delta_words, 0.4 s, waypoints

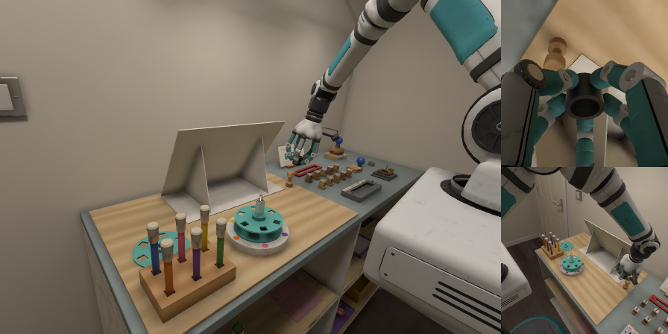R 201 278 863, -21 98 -2, -86 -20 -46, 30, tips 0 -23 146, 22 -8 146, 13 18 146, -13 19 146, -22 -8 146. Base. Camera 420, 3 35 94, 100 -8 0

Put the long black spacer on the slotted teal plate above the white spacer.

R left 61 up 17 near 133 tipright 1 close 15t500513493i480507489m488483489r512483489l520507489 B500500500
